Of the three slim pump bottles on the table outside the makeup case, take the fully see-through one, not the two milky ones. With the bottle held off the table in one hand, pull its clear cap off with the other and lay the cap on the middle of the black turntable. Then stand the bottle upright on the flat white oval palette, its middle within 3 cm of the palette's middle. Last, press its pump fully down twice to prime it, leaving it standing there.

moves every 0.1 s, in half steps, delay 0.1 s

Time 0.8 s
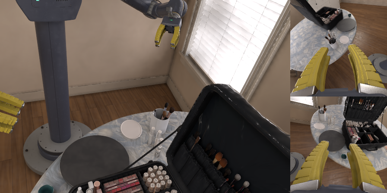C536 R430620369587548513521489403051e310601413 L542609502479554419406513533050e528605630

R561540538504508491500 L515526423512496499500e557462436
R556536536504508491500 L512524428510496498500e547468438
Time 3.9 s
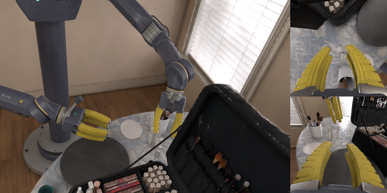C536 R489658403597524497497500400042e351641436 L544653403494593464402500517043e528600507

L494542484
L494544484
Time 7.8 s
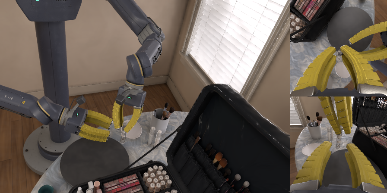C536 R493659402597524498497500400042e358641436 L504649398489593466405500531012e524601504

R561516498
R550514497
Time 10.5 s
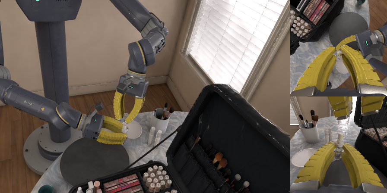C536 R507663402597525498498500400015e371640438 L504637398489593466405500531012e527594502

hold
hold
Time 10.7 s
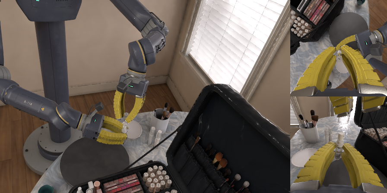C536 R507663402597525498498500400014e371640438 L504637399489593466405500531012e527594502

hold
L500502496
L496506489500502500500
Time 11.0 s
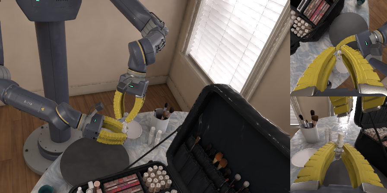C536 R507663402597525498498500400014e371640438 L504637398489593466405500531012e526594502

R501502503 L490516471
R502504510 L482526454500504500500
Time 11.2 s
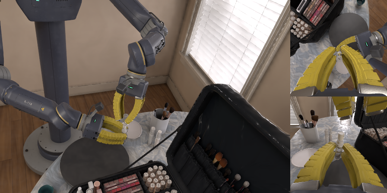C536 R507663402597525498498500400014e371640438 L503638396488593466405500532012e524594500

R505512527501502498500 L471540444498504499500
R509520546e501524531 L462552446498504499500
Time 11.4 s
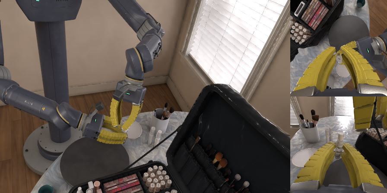C536 R507664405597524497497500400014e371641439 L500642390487593467406499534012e519595495

R516528568500502500500e504530542 L448566460498504499500
R519532580 L440574471498504499500
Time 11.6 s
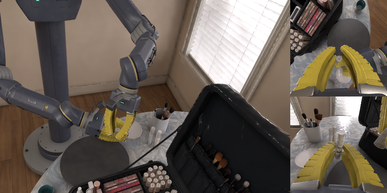C536 R509667412597524497497500400014e371644444 L495649385487593467407499536012e512597490

R522526588500502500500 L438578481e453532482
R524520589500502500500 L442576488498502499500
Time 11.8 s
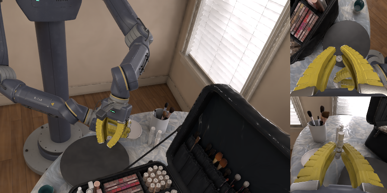C536 R511669418597524496496500400014e372646446 L490655383486593467407499536012e509599489

R524512580 L452574493500504500500
R519510567500502500500 L469570494
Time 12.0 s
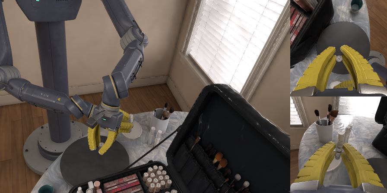C536 R514671430597524496495500400014e374652457 L483666382486593467407500538012e502604487

R511512541 L484560497
R507512523 L494548499
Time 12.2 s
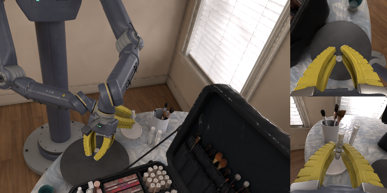C536 R515673435597524495494500400014e375654462 L481672381486593467408499538012e498607486

R504508506 L498532499
R501506503 L500520500
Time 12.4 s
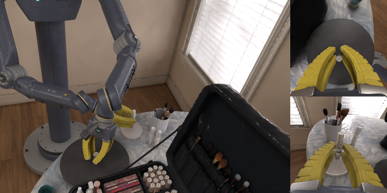C536 R516674436597524495494500400014e376654463 L481676381486593467408499538012e497608486

R500504500 L500508500
L500502500500500500530
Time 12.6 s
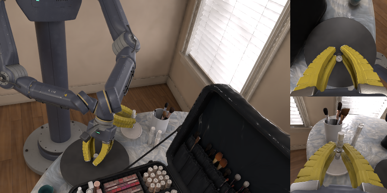C536 R516674436597524495495500400014e376654463 L481677381486593467408500538012e496609486

L500502500
hold
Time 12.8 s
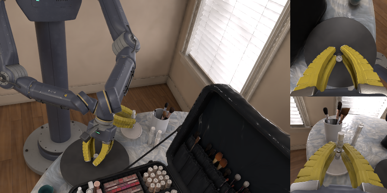C536 R516674436597524495495500400014e376654463 L481677381486593467408500538012e496609486

hold
hold
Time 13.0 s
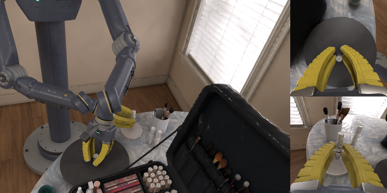C536 R516674436597524495495500400014e376654463 L481678381486593467408500538026e496609486

hold
hold
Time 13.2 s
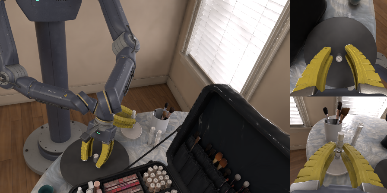C536 R516674436597524495495500400014e376654463 L481678381486593467408500538043e496609486

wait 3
R500500500499500502500 L500496500
R498502499500500504500 L499488502
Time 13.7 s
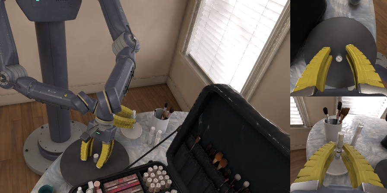C536 R516674436597524495495500400014e376654463 L481677381486593467408500538043e496609486

R497508501502500505500 L500470504
R497512501501500507500 L503450508500500500527
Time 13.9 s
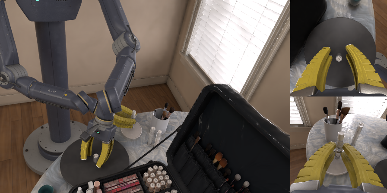C536 R516674436596526495495500400014e376654463 L481676381486593467408500538043e498608486

R498514499 L503432517
R500512500500500504500 L500422529
